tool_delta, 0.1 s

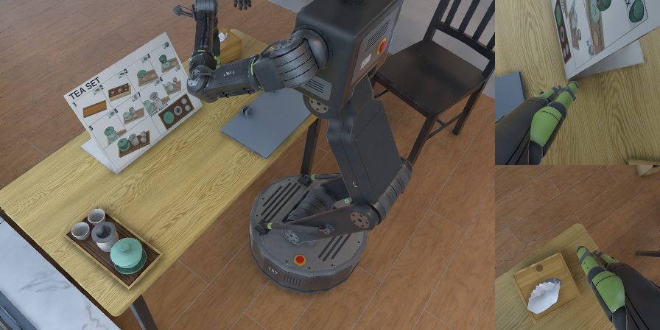R -58 939 1529, -27 74 -62, 27 67 69, 29, tips 56 104 74, 27 143 97, 5 153 102, -18 145 97, -40 122 87. L -123 987 1310, 16 74 65, 17 -67 72, 29, tips 56 -104 75, 27 -143 97, 4 -153 102, -18 -145 97, -39 -120 88. Base. Camera 1158, 1 78 62, 100 -1 0

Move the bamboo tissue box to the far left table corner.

R495503503503508495501t500500500i500500500m500500500r500500500l500502497 L501512496496500506501t500500500i500500500m500500500r500500500l499498496 B500500500
